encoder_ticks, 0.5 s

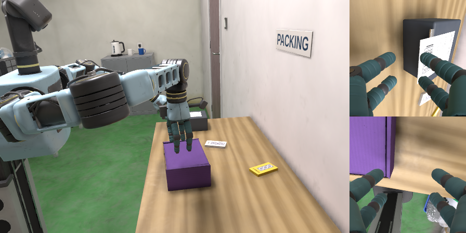R joints 108 44 -101 101 -77 89 -34, 476 -168 200, 0 0 -100, -1 -100 0, 60, tips 19 -38 131, 19 38 131, -19 39 131, -19 -38 131. L joints 98 78 -121 89 -83 24 -6, 584 444 80, 67 -16 -72, 71 -15 69, 30, tips 19 23 131, 19 -23 131, -19 -23 131, -19 23 131. Torso joints 651. Base. Camera 322 -915 548, 18 93 -33, 97 -21 -7
3278,2547,894,3199,1169,3055,1663,60,19,-38,131,19,38,131,-19,39,131,-19,-38,131,3166,2939,676,3066,1099,2319,1982,30,19,23,131,19,-23,131,-19,-23,131,-19,23,131,651,0,0,2048

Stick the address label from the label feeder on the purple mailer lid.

3278,2550,893,3202,1167,3054,1663,60,19,-38,131,19,38,131,-19,38,131,-19,-38,131,3166,2935,675,3063,1094,2315,1989,30,19,24,131,19,-23,131,-19,-24,132,-19,23,131,651,0,0,2048
